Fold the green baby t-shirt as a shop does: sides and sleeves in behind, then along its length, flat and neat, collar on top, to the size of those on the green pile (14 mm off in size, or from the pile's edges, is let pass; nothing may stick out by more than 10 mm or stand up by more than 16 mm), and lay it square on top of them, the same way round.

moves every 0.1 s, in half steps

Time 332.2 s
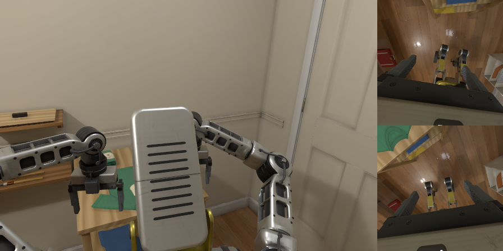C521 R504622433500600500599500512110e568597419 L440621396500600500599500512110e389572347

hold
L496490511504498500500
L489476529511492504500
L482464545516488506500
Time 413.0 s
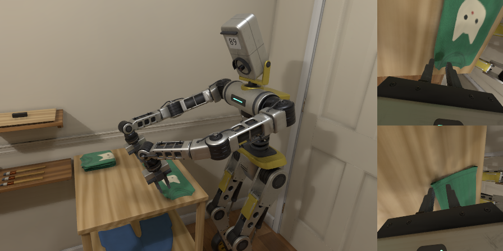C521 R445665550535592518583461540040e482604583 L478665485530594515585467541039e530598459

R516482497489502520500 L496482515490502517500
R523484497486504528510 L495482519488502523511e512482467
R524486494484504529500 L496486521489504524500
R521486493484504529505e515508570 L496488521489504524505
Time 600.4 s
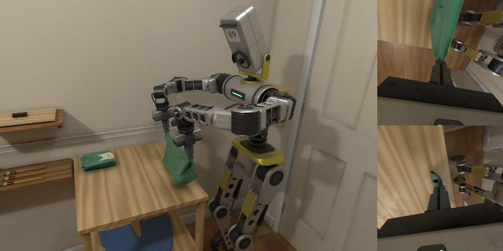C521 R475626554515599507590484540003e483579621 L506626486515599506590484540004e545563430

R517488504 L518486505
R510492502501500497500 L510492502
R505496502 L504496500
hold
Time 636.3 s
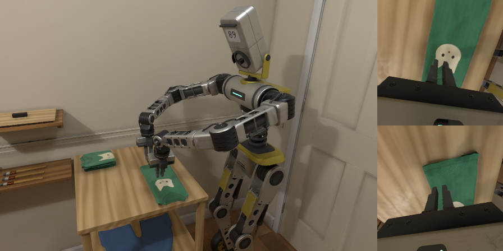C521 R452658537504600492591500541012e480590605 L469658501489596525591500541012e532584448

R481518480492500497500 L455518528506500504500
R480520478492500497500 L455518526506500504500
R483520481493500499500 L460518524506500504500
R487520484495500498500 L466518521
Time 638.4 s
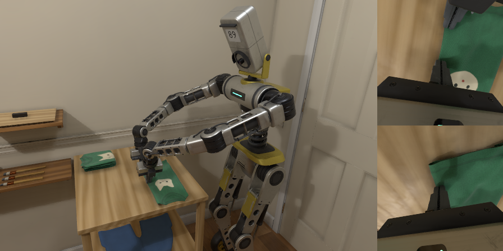C521 R446674531507598484592500540003e482598596 L456673510486594531591500541002e526596469

L502500495
L504500489
L506500484499500503500e503490477
L508500483e504490474
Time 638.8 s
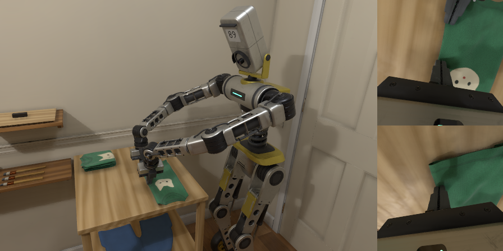C521 R446674531507598484592500540003e482598596 L457673508486594531591501541002e527595466

L508500483
L508502483
L507502482
L509500481
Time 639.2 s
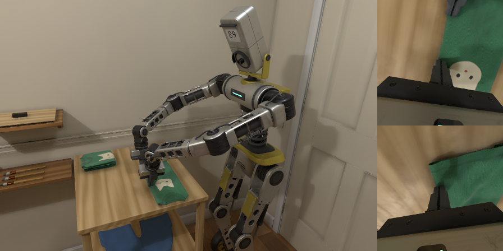C521 R446674531507598484592500540003e482598596 L458673503485594531591501541002e528595461

L509500481
L508500479
L509500476
L511500476
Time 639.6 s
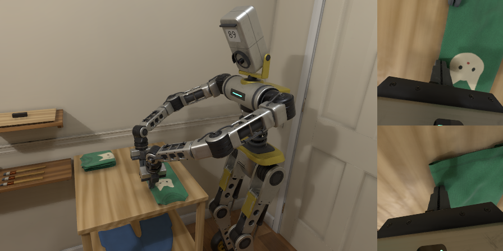C521 R446674531507598484592500540003e482598596 L460673499485594531591501541002e530595456

L511500476
L511500476
L511502476
L511502476
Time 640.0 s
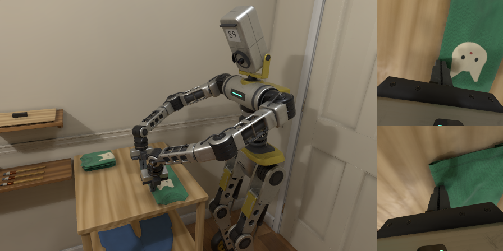C521 R446674531507598484592500540003e482598596 L463673493485594531591501541002e533595451

L511500476
L512500473
L513500475
L511502476
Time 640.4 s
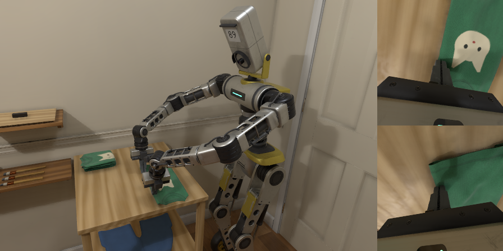C521 R446674531507598484592500540003e482598596 L466673487485594531591501541002e536594447

L509502476
L509500476
L510500478e509492485
L511500480
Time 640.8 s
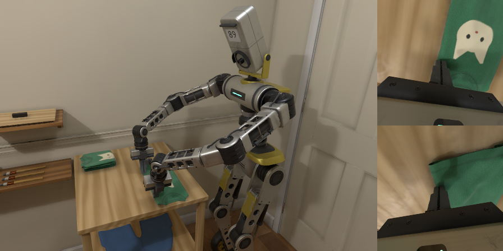C521 R446674531507598484592500540003e482598596 L468673483485594531591501541002e538594443

L509500481
L508502479
L507500482
L509500481
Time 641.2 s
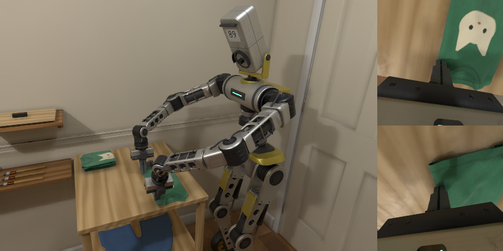C521 R446674531507598484592500540003e482598596 L470673478485594531591501541002e540593440

L509500481
L507502482
L506502484
L506500489
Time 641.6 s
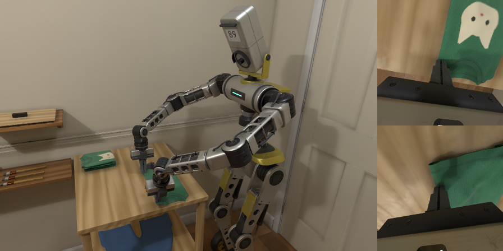C521 R446674531507598484592500540003e482598596 L471673474485594531591501541002e543593438

L505498491
L501492493
L500484496
L502472499
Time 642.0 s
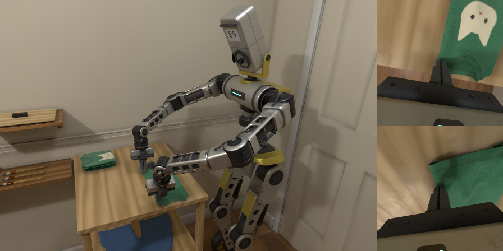C521 R446674531507598484592500540003e482598596 L472670473485594531591501541002e544592436

L502466499
L502470499
L502480499
L500488500
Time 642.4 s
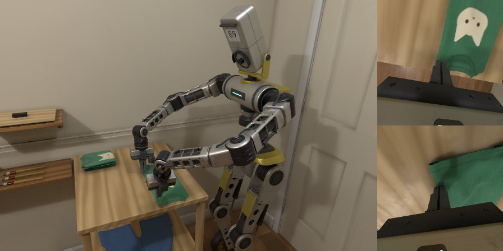C521 R446674531507598484592500540003e482598596 L472664473485594531591501541002e545589434

L500496500
hold
hold
R501494502 L503498507
R503484503501498502500 L505492515e497488497
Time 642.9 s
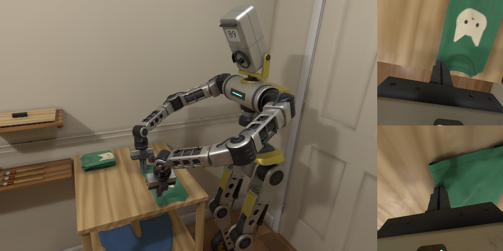C521 R446673531507598484592500540002e482598596 L473664474485594531591501541002e545589434

R506472504 L509488526502500499500
R509466505 L513486536
R509470507502500499500e493480514 L515486539
R511476506 L514490542
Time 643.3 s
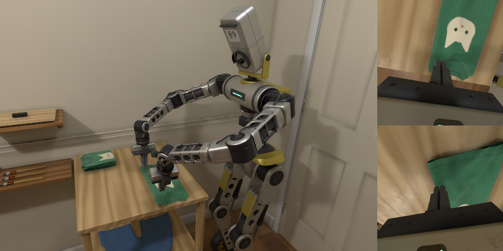C521 R448668532506599485591501541003e481595600 L475662479486594531591500541002e544586433

R517486510503498501500 L513496545
R523494514 L514500548
R529496516503500501500 L516502552
R535498520 L516504556
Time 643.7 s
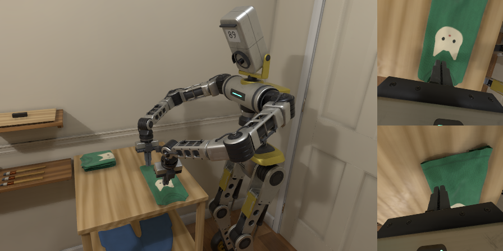C521 R453665535505599487591501541003e481593605 L479661491486594531591500541002e543587435

R541498524503500501500 L515504561
R546498526 L516504563e479500522
R548498525502500499500 L516504563e476500526
R545500524504500498500 L513506560e480504524
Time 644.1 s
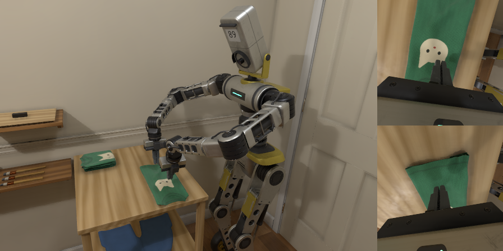C521 R463664540505599488591501541003e484593613 L482662505486594531591500541002e539587439

R543500523504500500500 L513506555
R540500522 L512506549
R534500518 L512508543
R526500515503500501500 L509510535
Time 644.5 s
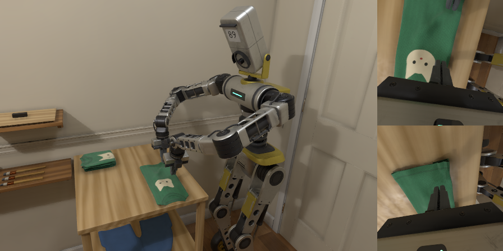C521 R471664544504599490591500541003e486593618 L485663515486594531591500541002e535589445

R520506511 L506512528
R515514509 L505516522
R512522508 L506520519
R512528508502500499500 L505526517
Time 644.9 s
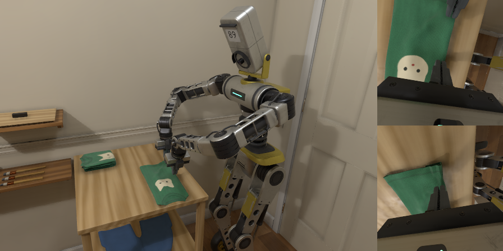C521 R475667547504600491591500541003e487594620 L486667521486594531591500541002e534592448

R511532506 L502528514
R509532505501500502500e501506497 L501524513
R506524504 L502518510
R503514503 L502512506
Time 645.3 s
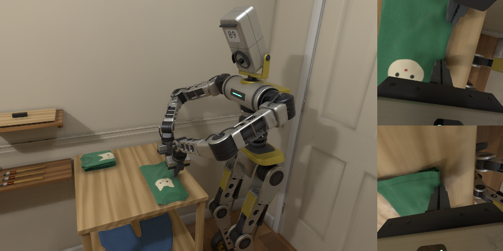C521 R477673548503600492591500541003e487595620 L487672524486594531591500541002e533595451

R503508501 L502506504
hold
hold
L501502497499500498500
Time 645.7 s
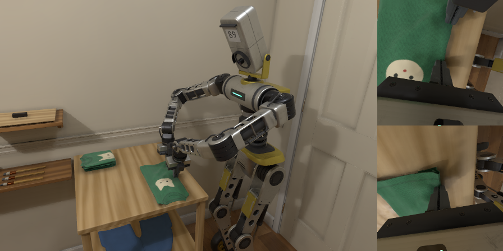C521 R477674548503600492591501541003e488596620 L487673524486594531591500541002e533595452

L503502492
L505500487
L506500484
L505500482
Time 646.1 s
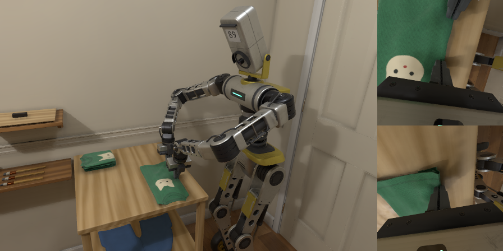C521 R477674548503600492591501541003e488596620 L488673521486594531591500541002e534595450

L505500482e505490487
L507500482
L507502482
L507502482
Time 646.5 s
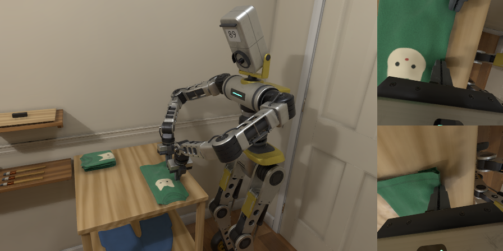C521 R477674548503600492591501541003e488595620 L490673518486594531591500541002e536594447

L507500482
L507500482
L507500482
L507500482
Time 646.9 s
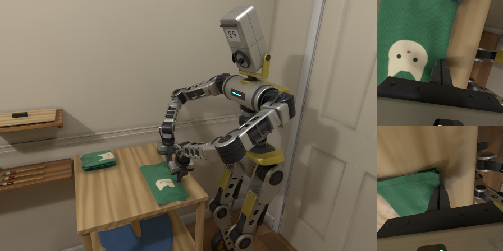C521 R477674548503600492591501541003e488595620 L491673513486594531591500541002e538593443

L509500481
L508502479
L508502479
L508500479
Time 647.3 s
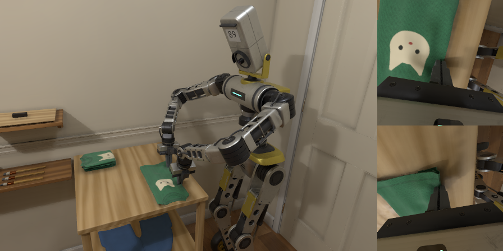C521 R477674548503600492591501541003e488595620 L493673510486594531591500541002e541593440

L508500479
L508502479
L509502481
L511500480
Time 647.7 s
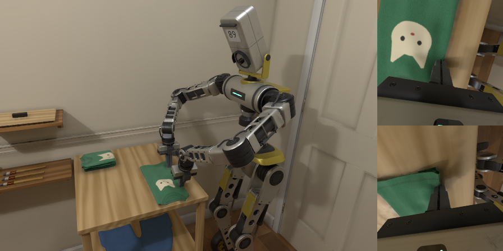C521 R477674548503600492591501541003e488595620 L495673505486594531591500541002e544592436

L510500478
L508502479
L507502480
L507500480
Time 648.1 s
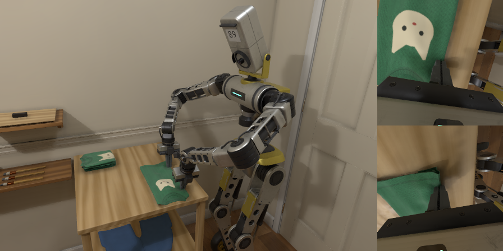C521 R477674548503600492591501541003e488595620 L497673500486594531591500541002e547591433

L509500481
L509502481
L507502482e509490490
L506500484
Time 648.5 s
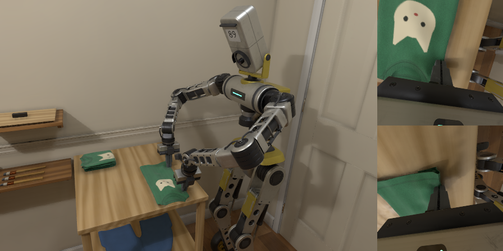C521 R477674548503600492591501541003e488595620 L499673496486594531591500541002e549590431

L508500483
L507500482
L505500482
L505500482
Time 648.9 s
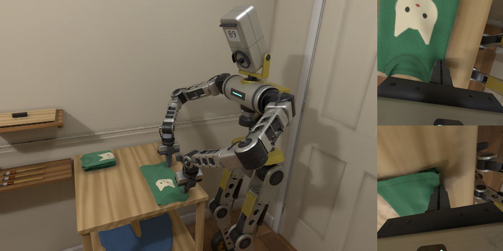C521 R477674548503600492591501541003e488595620 L500673492486594531591500541002e552589428

L505500482
L505502482
L507502486
L507500491
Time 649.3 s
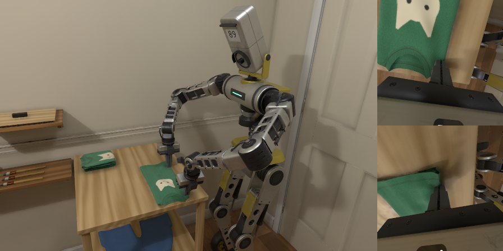C521 R477674548503600492591501541003e488595620 L502673489486594531591500541002e554589426

L503498492
R500494500502500499500 L502492495
R500482500 L501484497
R499470498502500499500 L499472498
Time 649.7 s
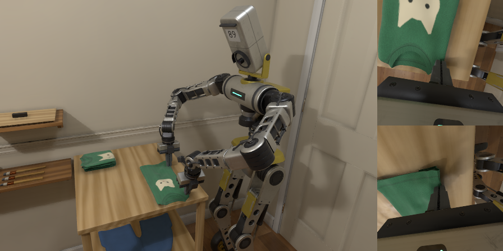C521 R477671548503600493591500541003e487595620 L502670488486594531591500541002e556587425

R498462501 L499466498
R497464499502502499500 L500470500
R497474499 L500478500
R498488501
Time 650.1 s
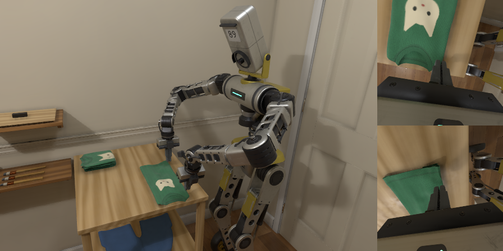C521 R477665548503600494591499541003e487592620 L502664487486594531591500541002e557584424

R500496500 L500498500
hold
hold
R501496497500498500505 L500492500500496500505
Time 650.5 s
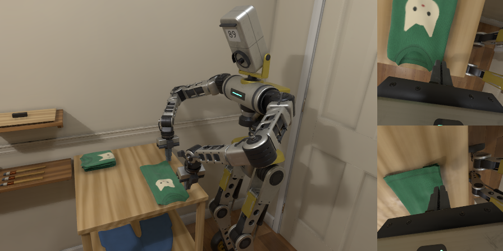C521 R477664548504600494591499541003e486592620 L502664488486594531591500541002e557584424

R499488494500494500508 L498482501500492500508
R499478487500490500500 L494470501501488502500
R498470481500488500507 L492460501502482504508
R500464476500486500500 L493452503502476504500e507476491
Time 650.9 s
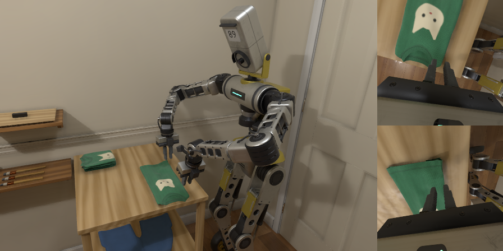C521 R477659544504600494588499548018e485591618 L501657488481594530586501551018e558582422

R501460473500484500509 L493446503502474504508
R499458472500482500500 L493442503502472504500
R498456470500480500507 L491444504503470503507
R498458470500480500500 L490450502502472504500
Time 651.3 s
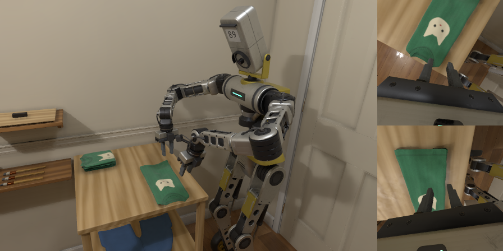C521 R476649538505600494580500560034e482588613 L499644489472592526572502569033e559577421

R498462470500482500506 L492456501502476504506
R501468471499482498500e487482471 L493462503502476504500
R500468470499480498507 L493468503502476504508
R498468466500478500500 L493470503502478504500
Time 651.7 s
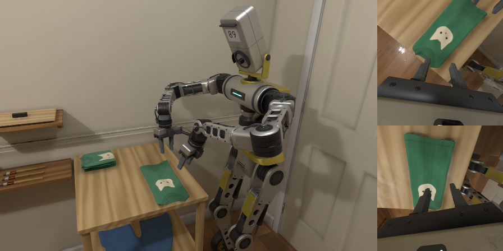C521 R476643532506600495572499570047e479585607 L498637489466591522560503580047e559574420

R498468466500476500508 L494470501502478504507
R499468461500474500500 L494470501502476504500
R500466459500474500508 L492468501502474504508
R499466457500472500500 L493470503502474504500
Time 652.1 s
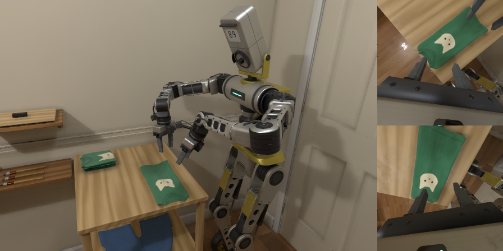C521 R476634523507600497555499584063e477582598 L496629489459590515542503591062e558572421

R499466457499472498507 L493470503502474504508e485482506
R498466455499470498500 L492470501502474504500
R498466455500470500508 L494472501502474504508
R499466452498470501500 L494472501502474506500
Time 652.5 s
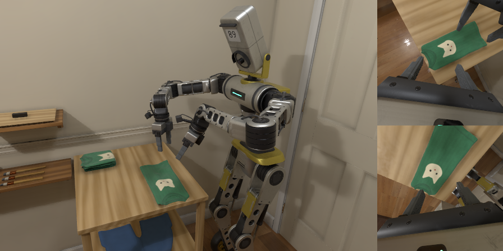C521 R475627513509600498534499594078e476578587 L495623490454588508523503597078e555569422

R497466453498470501507 L492472501502474506507
R498468455500470500500 L493474503502476504500
R498470455499470498507 L494476502501476502507
R498470455499472498500 L496476500502476504500
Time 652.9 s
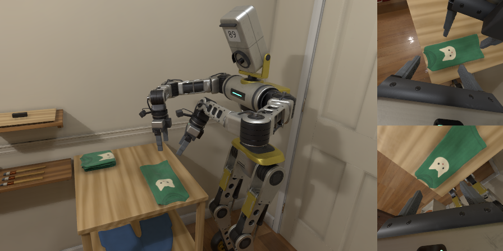C521 R475620503510600500512499599092e477574576 L493617490451587500504502600092e551568425

R499470457500472500506 L494476501502478504506
R500474459498474501500 L494478501501480502500
R499476463498476501505 L496480502501480502505
R498478466500476500500 L496482502502482504500
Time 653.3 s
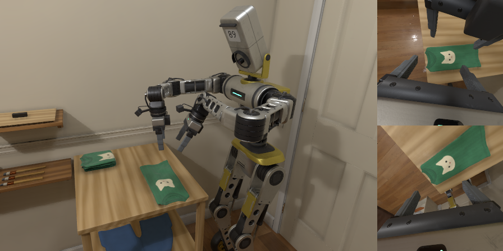C521 R474614494510600501492500600103e479570565 L492612490449586493488501599103e548566427

R499478468500478500504 L496484502502484504504
R498480470500482500500 L497486499501484502500
R498484475498484501503 L498488501501486502500
R499488478498486501500 L498490501501490502500
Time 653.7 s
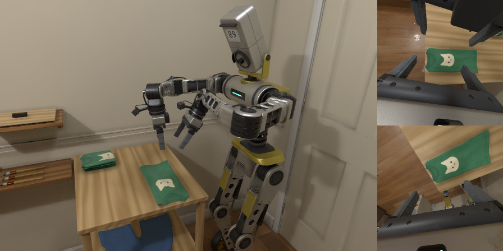C521 R474610488510599502479500598110e482567557 L492610490449585488478500598107e545564429

R499490483500488500500 L497492499500492500503
R499492487500492500500 L497496499500494500500
R499496494500496500500 L498498501
hold
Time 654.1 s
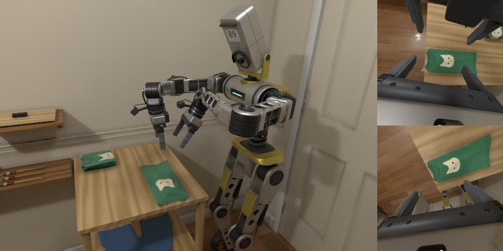C521 R474609486510599503473500596110e484565554 L491608490449585486473499596110e544564430

R499500498
hold
R500500500
hold
B500500505
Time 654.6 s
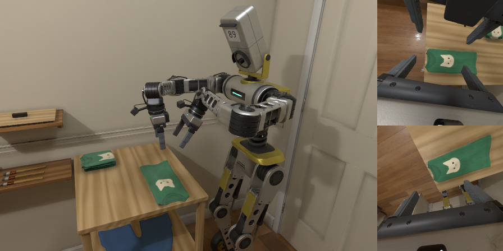C521 R474609485510599503473500596110e484565553 L491608490449585486473500596110e544564430

B500500513
B500500522
R501500497 L501500497500498500500 B500500531
B500500539
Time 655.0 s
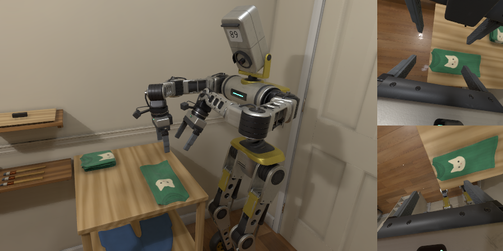C521 R478609479510599503467500594110e484565547 L495608485450585483467500594110e551564428

B500500547
R502500499 B500500554
B500500560
R502500499500498500500 B500500566
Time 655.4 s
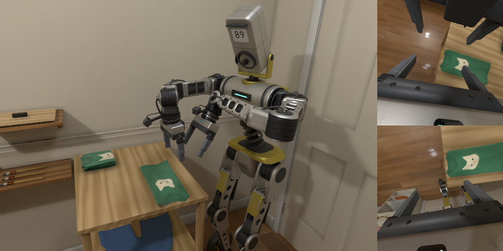C521 R492609460509599505450500586110e485565531 L507608469454585474450500586110e570564424

L502500499 B500500571
B500500575
B500500578
B500500579
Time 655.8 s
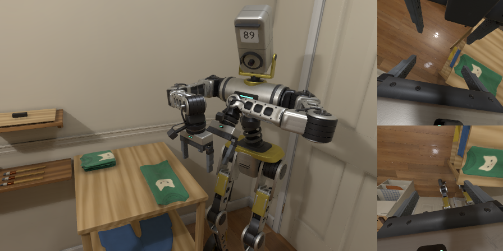C521 R514609441507599507430500572110e490565509 L527608453462585464431500572110e598564425

B500500580
B500500580
B500500579
B500500576
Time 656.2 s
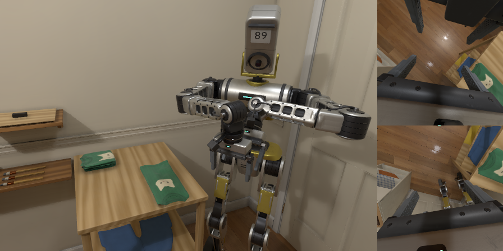C521 R540609427505599509415500553110e501565487 L550608443471585456416499554110e626564432

B500500573
B500500569
B500500564
B500500558
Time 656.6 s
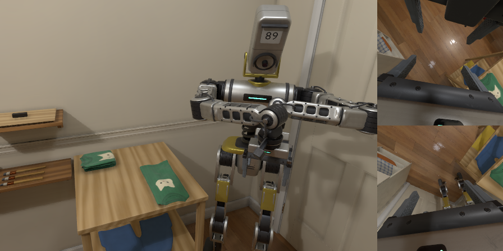C521 R562609422503599510407500536110e515565471 L569608438480585451407499537110e649564444

B500500551
B500500543
L498500501 B500500535
R497500499 B500500527
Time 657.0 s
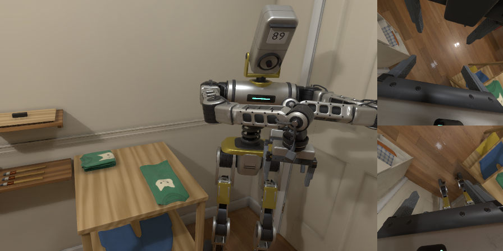C521 R580609420502599510402500522110e525565463 L584608438487585449403499523110e662564454

B500500518
B500500509
R498500501 L497500499 B496500502
B486500500
